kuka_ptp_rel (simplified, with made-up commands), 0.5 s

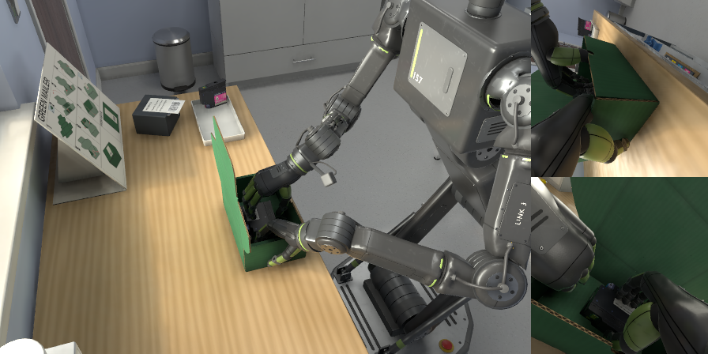R joints 22 9 -50 107 -15 -84 51, 468 -13 850, 19 0 -98, 98 -2 19, 51, tips 15 14 124, 21 80 125, 4 80 126, -12 80 122, -27 82 109. L joints 20 30 -33 101 -126 55 109, 493 104 824, 56 -1 -83, 1 100 -1, 5, tips 14 -38 124, 21 -58 124, 4 -58 125, -12 -58 122, -28 -58 109. Torso joints 455. Base. Camera 684 717 1641, -21 -72 -66, -96 29 -1

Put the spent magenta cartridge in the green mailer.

R: PTP_REL {A1 5.09, A2 -2.89, A3 3.73, A4 7.26, A5 2.25, A6 -12.65, A7 -3.33}
R: GRIP(51.4)
L: GRIP(0.0)
